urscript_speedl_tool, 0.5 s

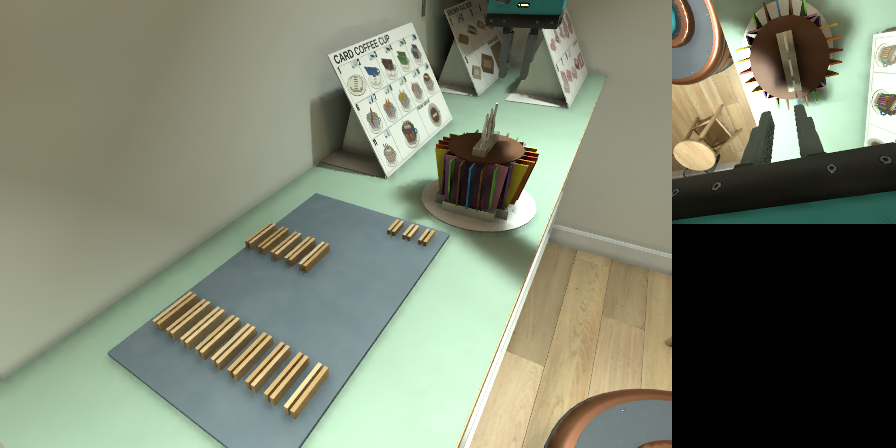R 306 203 742, 0 100 0, -85 0 53, 24. Camera 462, -3 57 82, 100 5 0

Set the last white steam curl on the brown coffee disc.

speedl(in_tool([0.004, -0.120, -0.003, 0.00, 0.00, 0.00]), a=5)
rq_move(115)
